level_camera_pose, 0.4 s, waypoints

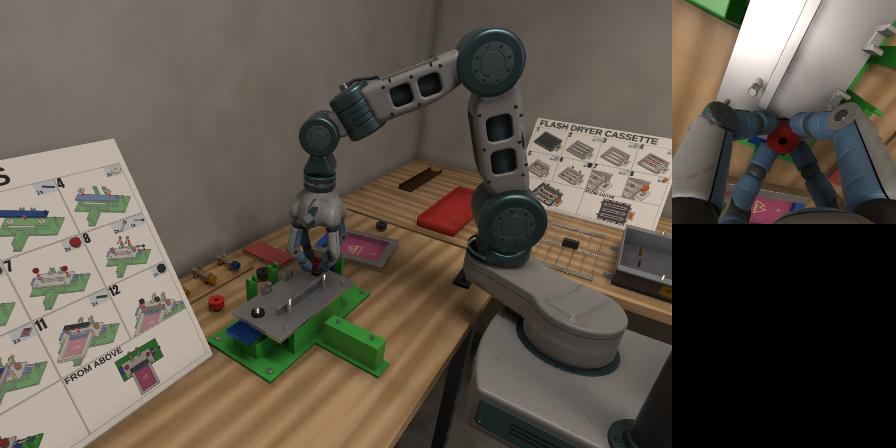R -17 449 737, 0 100 0, -59 0 80, 25, tips 0 -22 157, 21 0 157, 0 22 157, -23 0 157. Base. Camera 551, 2 44 90, 100 -5 0
R496612434500600500441500580025t500500500i500500500m500500500r500500500 B500500500

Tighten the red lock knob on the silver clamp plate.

R496612434500600500492500600010t500520490i470500482m500468481r531500482
